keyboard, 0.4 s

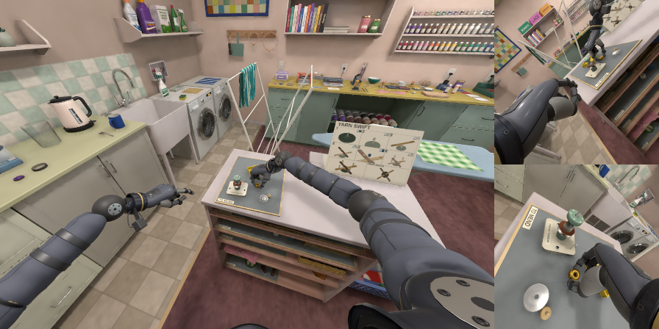R 52 603 564, 0 100 0, -82 0 57, 13, tips 16 27 124, 16 65 126, 7 45 63, -10 43 56, -22 42 51. L -266 530 393, 22 94 27, -57 35 -74, 0, tips 33 -78 95, 29 -109 121, 6 -40 64, -9 -37 59, -22 -37 54. Base. Head -17 40. Camera 629, 0 64 77, 100 0 0

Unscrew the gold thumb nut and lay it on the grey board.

R> z9 thumb 0 -5 0 index 0 8 0 middle 0 -2 6 ring 0 -2 3 little 0 -2 4
